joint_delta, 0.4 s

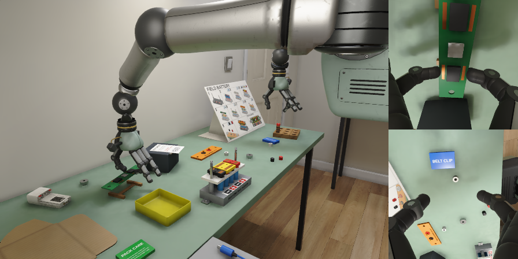R joints 121 76 -126 104 -83 5 -54, 446 -484 178, 0 -1 -100, -99 17 0, 66, tips 0 -43 141, 23 103 129, 0 41 143, -23 103 129. L joints 91 16 -123 54 -63 19 -36, 665 211 50, 0 0 -100, 98 21 0, 33, tips 0 27 129, 23 -90 139, 0 -24 130, -23 -94 137. Torso joints 744. Base. Camera -1 737 428, 58 -77 -27, -80 -60 -1

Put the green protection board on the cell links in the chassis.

R500501500500500500500501t500501500i500500500m500500500r500500500 L510503506516492496508485t500488494i500504502m500518491r500502501 B500500500
